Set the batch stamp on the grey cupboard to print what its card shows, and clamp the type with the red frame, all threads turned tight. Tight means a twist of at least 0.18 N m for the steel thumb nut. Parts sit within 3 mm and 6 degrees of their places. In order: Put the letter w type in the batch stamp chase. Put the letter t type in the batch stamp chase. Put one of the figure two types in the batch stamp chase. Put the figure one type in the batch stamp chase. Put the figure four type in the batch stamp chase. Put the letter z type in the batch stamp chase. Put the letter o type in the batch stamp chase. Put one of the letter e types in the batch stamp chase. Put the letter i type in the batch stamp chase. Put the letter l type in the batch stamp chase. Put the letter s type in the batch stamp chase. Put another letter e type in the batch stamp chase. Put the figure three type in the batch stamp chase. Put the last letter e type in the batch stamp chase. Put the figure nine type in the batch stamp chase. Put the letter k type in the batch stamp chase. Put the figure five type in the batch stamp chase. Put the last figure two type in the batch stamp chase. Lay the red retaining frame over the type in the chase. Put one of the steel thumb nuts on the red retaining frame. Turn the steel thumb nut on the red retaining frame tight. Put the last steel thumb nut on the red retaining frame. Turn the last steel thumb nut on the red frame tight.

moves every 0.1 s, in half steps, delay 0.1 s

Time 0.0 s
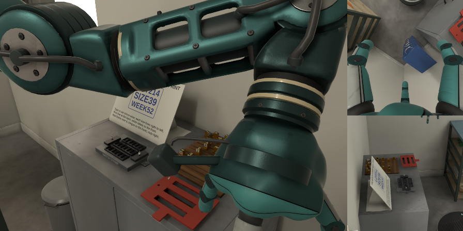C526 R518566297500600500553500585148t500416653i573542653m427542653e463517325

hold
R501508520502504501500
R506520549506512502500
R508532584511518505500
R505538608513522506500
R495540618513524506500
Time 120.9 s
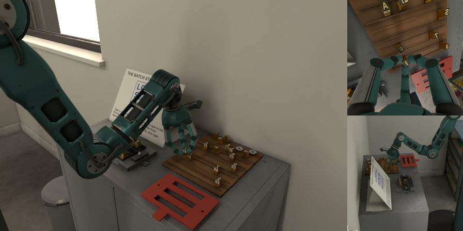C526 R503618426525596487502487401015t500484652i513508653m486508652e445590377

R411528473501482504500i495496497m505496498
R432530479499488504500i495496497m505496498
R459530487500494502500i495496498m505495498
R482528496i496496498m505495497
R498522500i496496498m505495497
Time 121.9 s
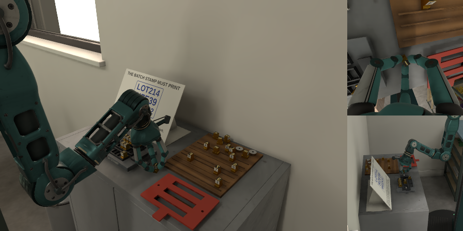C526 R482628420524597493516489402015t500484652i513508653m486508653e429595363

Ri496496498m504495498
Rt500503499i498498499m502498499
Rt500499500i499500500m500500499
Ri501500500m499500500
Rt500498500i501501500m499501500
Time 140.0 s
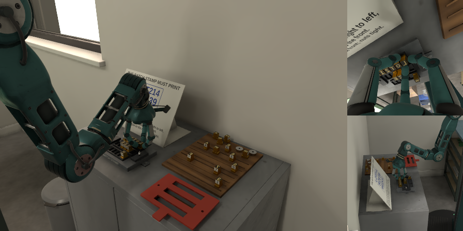C526 R469623446496600499481498402021t500479653i514508651m484509652e437592378

R525464491500500498500i501501500m498501501
R553474481498500498500m502499499
R587484467497500496500t500501499i502501501m503498499
R614490456495500495500i502501501
R627494450495500495500
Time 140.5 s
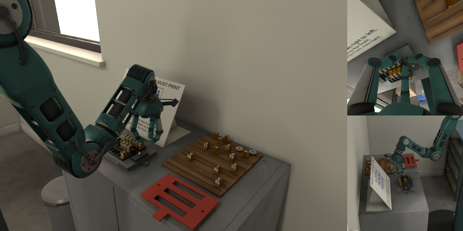C526 R479616442498600498481498402023t500479653i515509652m481511653e442590380

R629496450495500493500
R627498450497500494500
R625500451497500494500
R627500452499502494500
R627502450499502494500
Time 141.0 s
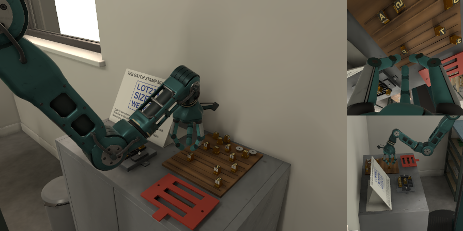C526 R509615430501600495480495402023t500480652i516510652m482510653e458585381

R619504453499502494500
R608508457
R585510466501500496500
R560514475501500496500
R530518488
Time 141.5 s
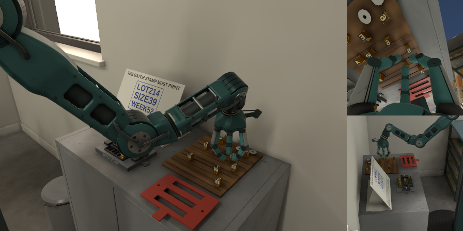C526 R541617417505600494479495402023t500480652i517510652m482510653e476575379

R508520497
R500514502
hold
hold
hold
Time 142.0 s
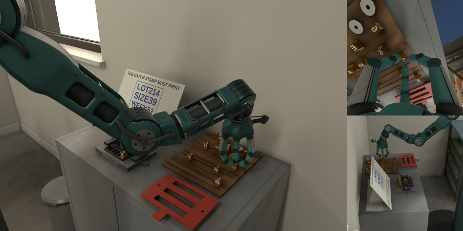C526 R545620416506600494479495402023t500480652i517510652m482510653e477574379

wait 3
R500506500
R500514500502500498500
R500518500
R500518500
R500512500
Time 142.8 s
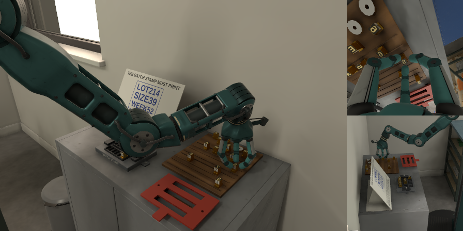C526 R545623416507600495479496402023t500480652i517510652m482510653e477574378

hold
hold
Rt500502500i498499500m503498500
Rt500505500i496498500m505497500
hold
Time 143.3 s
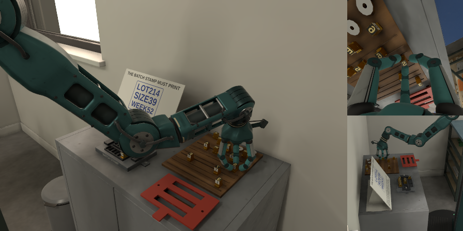C526 R545624416507600495479496402021t500481652i516509652m484510653e476575378

Rt500505500i496498500m503499500
Rt500499500i496498500m500500499
Rt500502499i498499499m504498498
Rt500505497i496497497m508495496
hold
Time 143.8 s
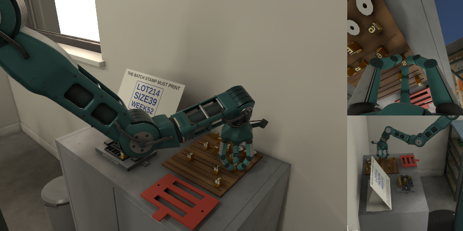C526 R545624416507600495479496402015t500483653i511506652m485509653e476575378

Rt500506498
Rt500505498i498499499
Ri499499500m506497498
Rt500504498m505497498
Ri499499500
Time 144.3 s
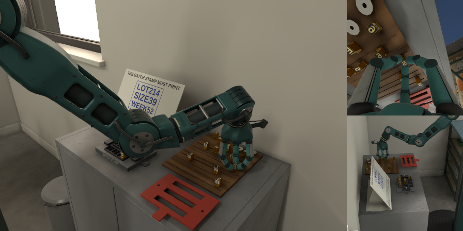C526 R545624416507600495479496402013t500484653i510506651m486508653e476575378

R500496500
R500472500
R496446501
R477448505
R450468514
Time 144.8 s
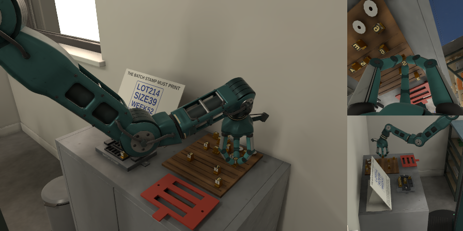C526 R545617416507600495479497402013t500483652i510506652m486508653e477574378

R414482523i498499498m506496497
R389486530502500500500t500505498
R375492532504500501500m507496497
R373494532506498501500
R373494532506500501500
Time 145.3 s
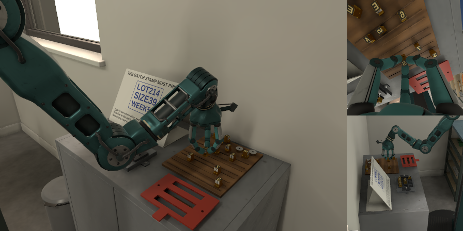C526 R519613423508600497479499402013t500483652i510506651m486508653e462584378

R375496532508500501500
R375500532510500503500
R375502532510498503500
R375502530510498503500
R379502531511500505500
